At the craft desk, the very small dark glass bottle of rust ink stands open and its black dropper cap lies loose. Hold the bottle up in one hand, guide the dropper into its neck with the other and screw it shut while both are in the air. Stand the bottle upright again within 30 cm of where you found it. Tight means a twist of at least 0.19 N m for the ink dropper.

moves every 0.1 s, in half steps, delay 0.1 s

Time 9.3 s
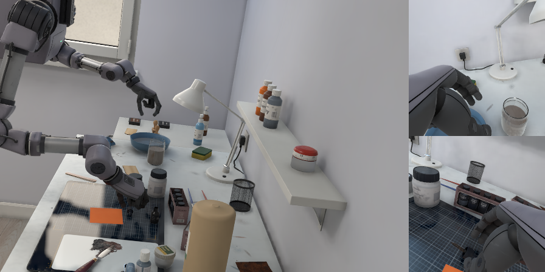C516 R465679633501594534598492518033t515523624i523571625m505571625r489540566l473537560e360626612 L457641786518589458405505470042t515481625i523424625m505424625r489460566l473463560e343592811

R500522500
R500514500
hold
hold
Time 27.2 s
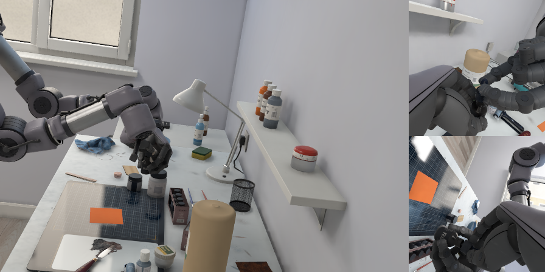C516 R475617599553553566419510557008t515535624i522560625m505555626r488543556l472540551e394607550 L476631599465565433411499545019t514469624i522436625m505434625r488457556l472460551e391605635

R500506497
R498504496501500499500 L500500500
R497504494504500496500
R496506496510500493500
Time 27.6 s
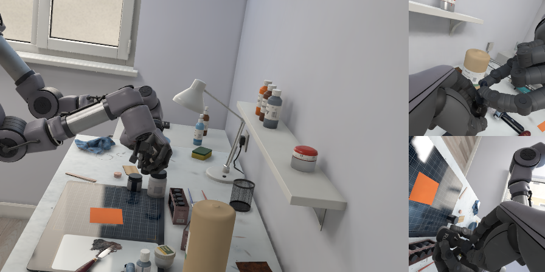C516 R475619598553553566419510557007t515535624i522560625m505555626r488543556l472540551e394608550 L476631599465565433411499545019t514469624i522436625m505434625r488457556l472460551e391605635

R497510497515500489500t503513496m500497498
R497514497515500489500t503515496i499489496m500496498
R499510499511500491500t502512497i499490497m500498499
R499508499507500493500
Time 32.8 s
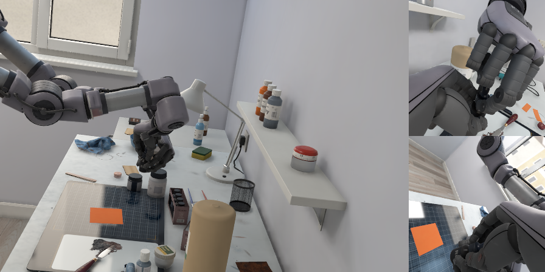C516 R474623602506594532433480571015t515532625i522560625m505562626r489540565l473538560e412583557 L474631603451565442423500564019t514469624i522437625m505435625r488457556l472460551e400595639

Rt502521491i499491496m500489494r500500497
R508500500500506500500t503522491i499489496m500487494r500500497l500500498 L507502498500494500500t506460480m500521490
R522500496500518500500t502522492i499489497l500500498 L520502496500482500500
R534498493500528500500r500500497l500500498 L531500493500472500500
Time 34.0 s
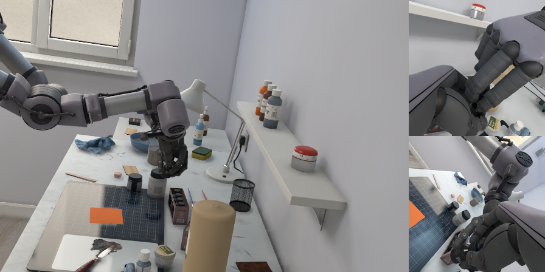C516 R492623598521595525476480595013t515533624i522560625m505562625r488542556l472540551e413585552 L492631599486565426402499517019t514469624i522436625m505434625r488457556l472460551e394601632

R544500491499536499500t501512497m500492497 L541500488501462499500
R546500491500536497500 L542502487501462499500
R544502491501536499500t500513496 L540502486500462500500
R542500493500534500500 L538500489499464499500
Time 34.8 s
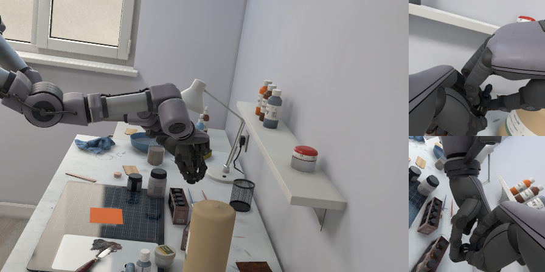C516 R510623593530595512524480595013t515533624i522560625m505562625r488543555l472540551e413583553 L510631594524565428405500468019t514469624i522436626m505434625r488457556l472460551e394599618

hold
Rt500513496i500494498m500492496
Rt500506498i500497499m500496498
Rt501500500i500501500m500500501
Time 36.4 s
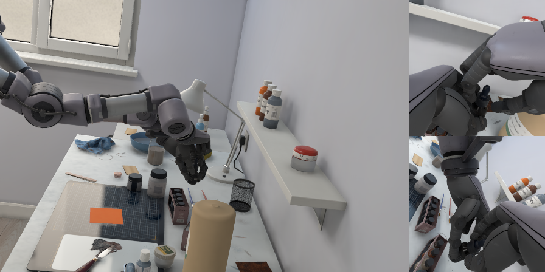C516 R510623593531594512524480595025t515527624i522566625m505567624r488543555l472540551e413583554 L510631594525565428406499466019t514469624i522437625m505434625r488457556l472460551e393599618

R466496510500472500500m500504502 L469500510500528500500
R458496510500468500500 L461500510501534501500
R456498509500466500500m500502501 L461500510500536500500
R456498506500464500500m500499500 L459500512500538500500
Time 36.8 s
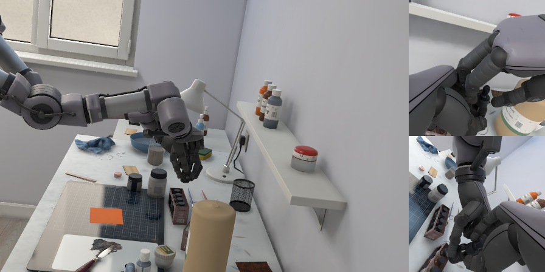C516 R504622595528594517507480598026t515527624i522565625m505571626r488543555l472540551e412585553 L504631596512565425401500484019t513469624i522437625m505434625r488457556l472460551e392601622

R458498507501464501500i500501500m500496499r500498504l500498504 L460498514500538500500
R458498507500464503500r500499505l500499504 L461498513500538500500
R458498507499464501500m500497499r500499505l500499504 L461498510500538500500
R456500509500464500500r500499506l500499505 L459498512499538501500
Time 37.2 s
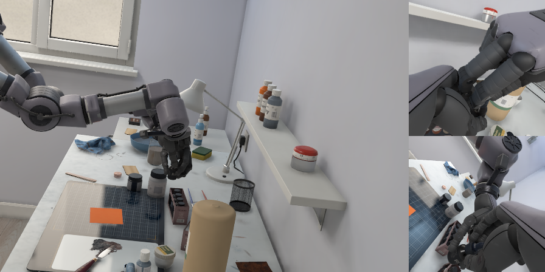C516 R494622597523594524482480596025t515527624i522566625m505568626r488542558l473539554e412585553 L494631598492566425401500511018t513469624i522437625m505434625r488457556l472460551e393602630

R456502509500464500500m500499500 L458500513499536501500
R456502509499464501500r500499504 L459500512500538500500
R456502509500464503500 L459500509500538500500
R458504510501464501500r500499502l500500501 L461498510500536500500
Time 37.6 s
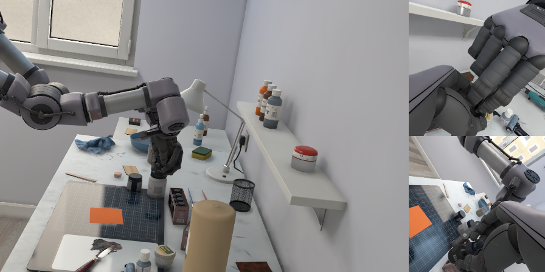C516 R485622599516594529457481588025t515527624i522566625m505567625r489541564l473538559e412585554 L485631600472565430407500538018t513469624i522437625m505434625r488457556l472460551e396600636

R458506510500466500500 L461500510500536503500t505462482i498521491
R464506510500470500500 L465500508500532503500
R472504507499478501500t499500500 L473498505500524500500
R486502503499490501500
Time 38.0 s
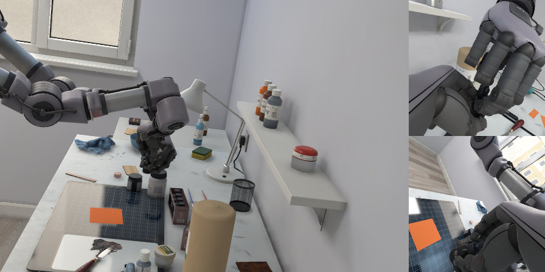C516 R475623602508594532435480573023t516528624i522566625m505567625r489540566l473538560e412583557 L475631603453565440421500562018t512469624i522437625m505434625r488457556l472460551e400595639

hold
hold
Rt499500500i500498500m500498500
Rt499503500i499494500m500495500 Lt507461481i498519492
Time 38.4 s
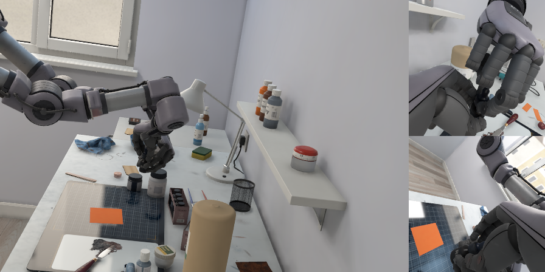C516 R474623602506595532433480572023t516529624i522566625m505567625r489540566l473538560e412583557 L474631603452565442423500564018t512469624i522438625m505434625r488457556l472460551e400595639

Rm500495500
Rt499503501m500499500 L500500500
Rt500503501i500498500m500501500
Rt501505498i500496498m500496498r500500499
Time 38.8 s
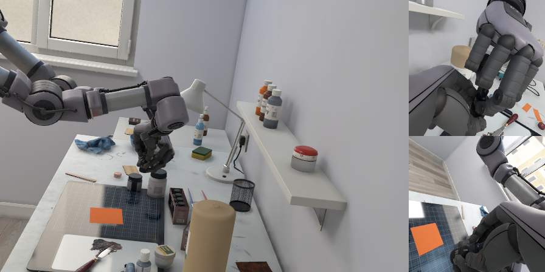C516 R474623602506595532433480572016t515531624i522561626m505564626r489540566l473538560e412583557 L474631603452565442423500564018t512469624i522437625m505434626r488457556l472460551e400595639

Rt502515494i499490497m500489496r500500497l500500498
Rt502516493i499490496m500488495
Rt501513495i499492497m500491496r500500497l500500497 Lt508461481
Rt501514495r500500497
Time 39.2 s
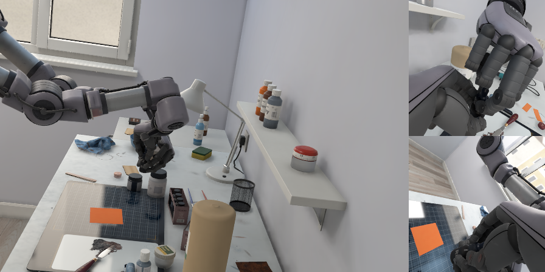C516 R474623602506595532433480572012t515533623i522559625m505563625r489540564l473538558e412583557 L474631603452565442423500564018t512469624i522437625m505434626r488457556l472460551e400595639

R503500500t501515495i499492497m500491496r500500497l500500498 L501500501500498500500
R514500497500510500500t502518494i499491497m500490496r500500497l500500498 L513500498500488500500
R528500493500524500500r500501497l500500498 L527500495500478500500
R538500489500532500500l500500498 L535500492500470500500
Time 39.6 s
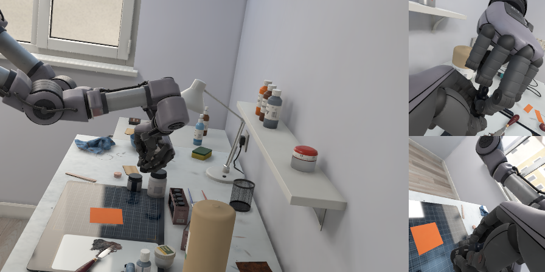C516 R475623602507595532435480573012t515533623i521559625m505562625r489540560l473538556e412583556 L475631603454565440421500561018t513469624i522437625m505434626r488457556l472460551e399596639

R543500488500534500500t502517494r500501498l500501498 L539502490500464500500
R545502490501536499500t501516494r500501498l500501498 L541502491500462500500
R545502490501536499500t501515495i499492497l500501498 L542500490499462499500
R542500490500536500500t501514495m500491496r500501499l500501498 L539500490499462499500
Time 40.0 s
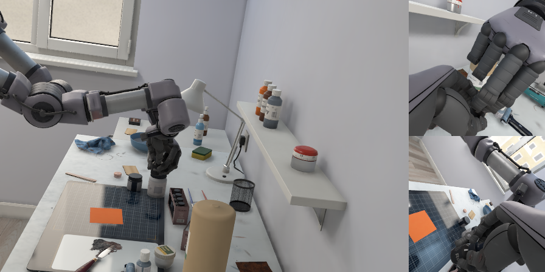C516 R484623599514595529455480587012t515534623i522559625m505562625r488541557l473539553e413584554 L484631601469565431408499540018t514469624i522437625m505434626r488457556l472460551e397599636

R545500490500536500500m500491497r500501499 L541500488500462500500
R545502490500536500500r500501499l500501499 L541500488500462500500
R545500490500536497500 L542500490501462499500
R544500491500536497500 L541500488501462499500t506462482i498522491m500522489
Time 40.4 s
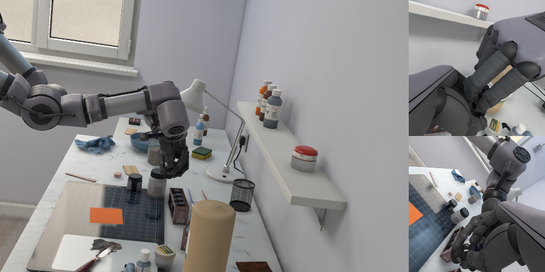C516 R493624597521595525479480596012t515534623i522559625m505563625r488543556l472540551e413585552 L494631598489565425401499514019t514469624i522436625m505434626r488457556l472460551e394601631

R544502491500536500500t501516495i499491497m500490496 L539500490500462500500
R546500491500536500500t501513496i499492498m500491497 L541500488499462499500
R546500491499536499500t501514495m500491496 L541500488500462497500
R541502491499532499500t500513496i499493498m500492497 L536500490501464499500
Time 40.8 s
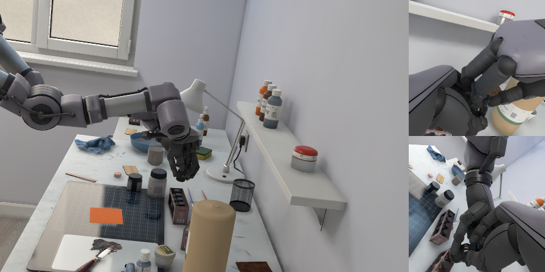C516 R503623595527595518506480598012t515533623i522559625m505562625r488543556l472540551e413584553 L503631596509565425401499487019t515469624i522436625m505435625r488457556l472460551e393601624

R535502494500528497500t500512496 L534498490501470499500
R522500496500516497500 L520498494500482497500
Rt500514495i499492497
Rt501516494m500491496
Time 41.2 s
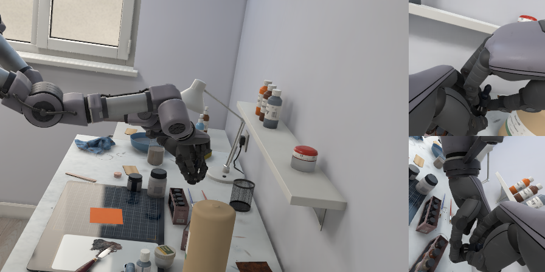C516 R510624593531594512524480595013t515533624i522559625m505562625r488543556l472540551e413583554 L511631594524565428405500468019t515469624i522436625m505435625r488457556l472460551e394598618

R500500500500500500500t501517494i499491497 L500498500
Rm500490496
Rt501518494
L499500501500500500500
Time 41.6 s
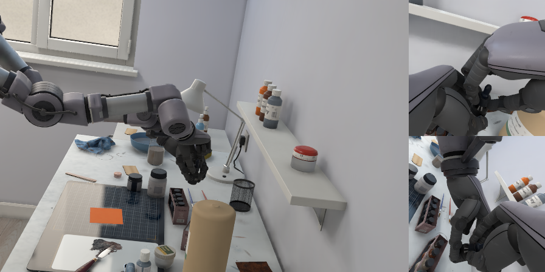C516 R510623593530594512525480595012t515533623i521559625m505562625r488543556l472540551e413583554 L511631594525565428406500467019t515469624i522436625m505435625r488457556l472460551e394598618

hold
hold
Rt501515495i499492497m500491496 Lt504462482
Rt500506498i500497499m500496499
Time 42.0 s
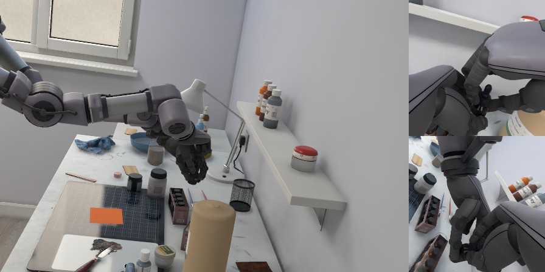C516 R510624593530594512525480595012t515533624i521559625m505562625r488543556l472540551e413583554 L511631594525565428406500467019t515469624i522436625m505435625r488457556l472460551e394598618

Rt500499500i500501500m500501500
hold
Ri500501500m500501500
Rt500499500m500501500
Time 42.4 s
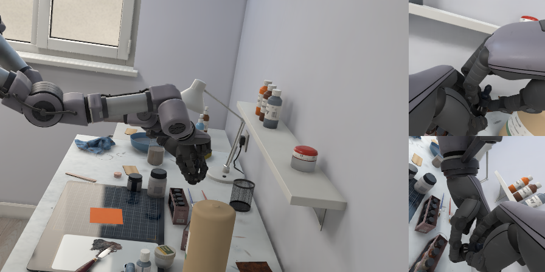C516 R510624593530594512525480595015t516532624i522561625m505563626r488543556l472540551e413583554 L511631594525565428406500467019t514469624i522436625m505435625r488457556l472460551e394598618

Rt500498500i500502500m500502500
Rt499496500i500503500m500504500
Ri500503500
Rt500499500i500503500m500504500
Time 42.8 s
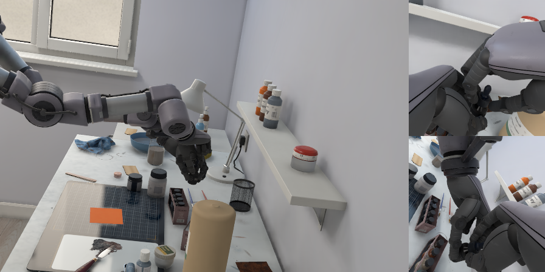C516 R510624593531594512525480595019t516530624i522563625m505565625r488543556l472540551e413583554 L511631594525565428406500467019t514469624i522436625m505434625r488457556l472460551e394598618

Rt500501500 L499500499
Rm500503500
hold
R487498505500490500500i500499500 L487500502500510500500
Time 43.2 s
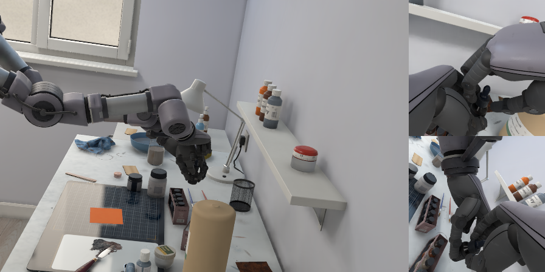C516 R511624593531594512525480595022t515529624i522566625m505567625r488543556l472540551e413583553 L511631594525565428406500467019t514469624i522436625m505434625r488457556l472460551e394598618

R473496508500478500500 L475500507500522500500
R462496511500470500500i500498499m500503501 L465500511500530500500
R458496510500466500500i500498499 L462500511500534500500
R454496509500464500500i500498499m500502501 L459500512500538500500
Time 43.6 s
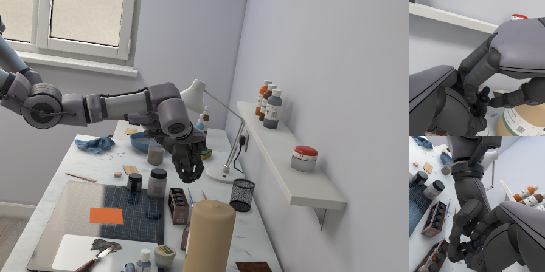C516 R506623595529594516512480597022t515529624i522565625m505568625r488543556l472540551e413584553 L506631596515565426402499479019t513469624i522437625m505435625r488457556l472460551e393601621

R455496507500464503500m500499500 L459498512500538500500
R456498509500464503500i500499500m500498500 L461498513500538500500
R456498509500462500500 L461498513500538500500
R456500509500464500500 L460498514500536500500
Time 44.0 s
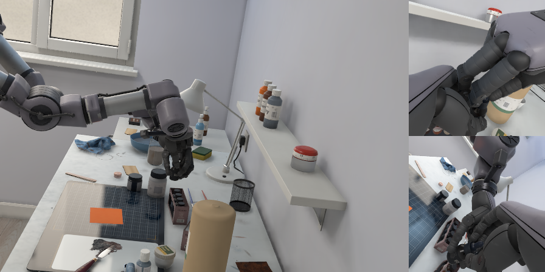C516 R496622597524594523486480597022t515529624i522564625m505568626r488543556l472540551e412585553 L496631598495565425400500507019t513470624i522437625m505435625r488457556l472460551e393602629

R456502509499464501500m500499500 L459500512500538500500
R458502510500464503500 L461500510500538500500
R458500510501464501500 L459498512500538500500
R456502509500464500500 L458498510499538501500
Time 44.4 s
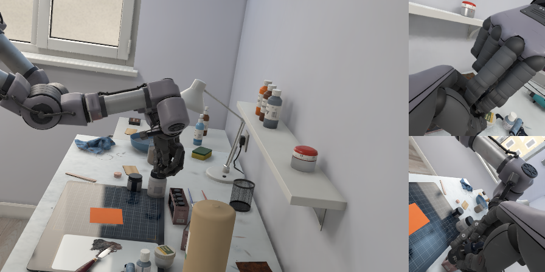C516 R487622599517594528461480590021t515529624i522564625m505567625r488543556l472540551e413584553 L487631600475566429406500533019t513469624i522437625m505435625r488457556l472460551e395600635

R456506509499464501500 L458500510499536501500
R461504510499466501500 L462498511500534500500
R465504508500470500500i500499501 L466500510501532501500
R478504504500482500500 L479498505499520501500
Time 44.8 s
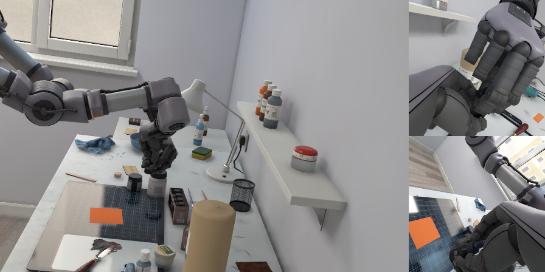C516 R477623601509595531439480577021t515529624i522564625m505567625r488543556l472540551e413583556 L477631603457566438418500557019t513469624i522437625m505435625r488457556l472460551e398597638

Ri500499500
L499498499500502500500
R500502500
Rt499498500
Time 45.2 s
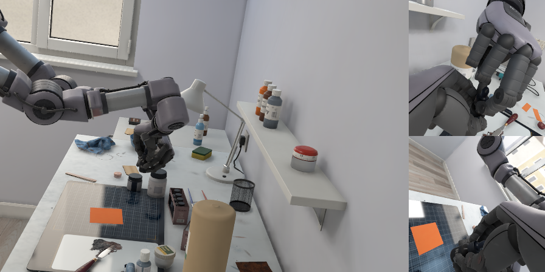C516 R474623602507594532433480572020t516531623i522564625m505567625r488543556l472540551e412583557 L474631603451565442423500564018t513469624i522437625m505435625r488457556l472460551e400595639

Rt499497501i500499500m500499500r500498507l501498506 L500500500
Rt499501501i500496500m500495500r500497510l501498509
Ri500495500m500495500
Rt500503501i500497500m500494500
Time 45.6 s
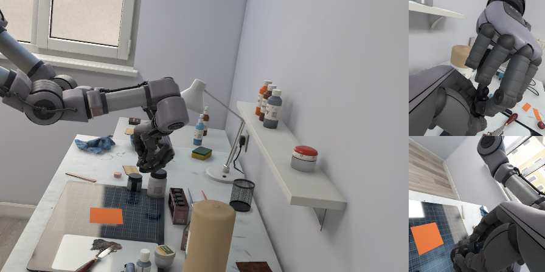C516 R474623602507595532433480572019t515530624i522563625m505565626r489541561l473538556e412583557 L474631603451565442423500564018t513469624i522437625m505435625r488457556l472460551e400595639

Rt500504500i500501499m500500499
Rt501511497i499493498m500493497l500500499
Rt503525489i499485494m500486493r500500497l500500497
Rt504531485i498481493m500482491
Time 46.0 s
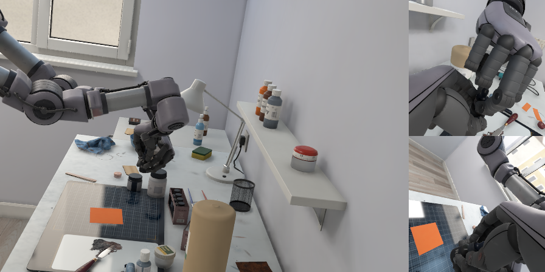C516 R474624602506595532433480572015t515533625i522562625m505564626r489540566l473538560e412583557 L474631603451565442423500564018t513469624i522437625m505435625r488457556l472460551e400595639

Rt503526488i499485494m500485493r500500497
Rt503527488i499484494m500483492r500500497l500500498
R501500501l500500498 L500500500500498500500
R513500498500510500500t504528488r500500497l500500498 L511500497500490500500t508461481
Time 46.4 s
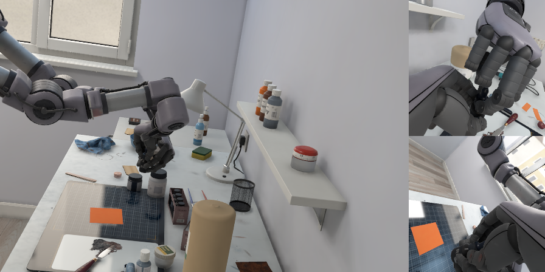C516 R474624602506595532433480572011t515535623i522560625m505563625r489540562l473538557e412583557 L474631603451565442423500564018t513469624i522437625m505435625r488457556l472460551e400595639

R527500495500522500500t504528487i499484494r500501497l500500498 L525500493500478500500
R538500491501530501500t504530486i499483494m500482492l500501498 L535500492500468500500
R542500490501534501500t505533484i498482493m500480491r500501498l500501498 L541500491500464500500
R546500488501536499500t506534483i498481492m500480490r500501498l500501498 L542500490500462500500
